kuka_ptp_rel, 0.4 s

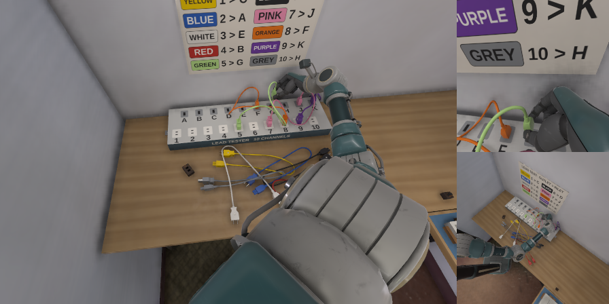R joints -6 44 44 66 74 -59 3, 426 -637 115, 45 47 -75, 69 -72 -4, 7, tips 13 31 124, 17 60 125, 7 45 63, -10 43 55, -22 42 50. Torso joints 785. Base. Head -45 57. Camera 101 -56 693, 38 -38 -84, -71 -71 0

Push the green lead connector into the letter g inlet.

PTP_REL {A1 2.36, A2 -0.31, A3 -1.42, A4 -4.21, A5 0.55, A6 1.28, A7 -3.49}
GRIP(0.0)
SET_thumb({thumb_x -0.2, thumb_y -1.2, thumb_z 0.3})
SET_index({index_x -0.1, index_y 2.4, index_z 1.8})
